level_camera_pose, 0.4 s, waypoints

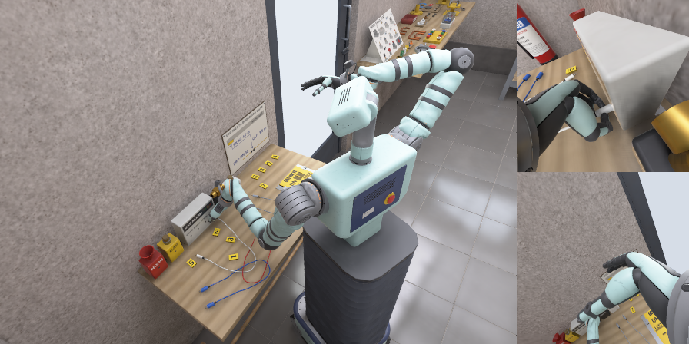R 116 595 1063, -92 23 -32, -29 16 94, 81, tips 13 -10 103, 18 89 104, 3 90 105. L -336 1148 968, -28 90 34, 54 -15 83, 3, tips 12 -28 90, 15 -50 92, 5 -37 53. Base. Camera 1186, -8 67 73, 99 11 0
R529649516408523468471516594081t500500500i500500500m500500500 L416787492472590534554485583003t500500500i500500500m500500500 B500500500

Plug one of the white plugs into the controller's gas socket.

L418779491472590534554485583016t501509500i499490499m500501507
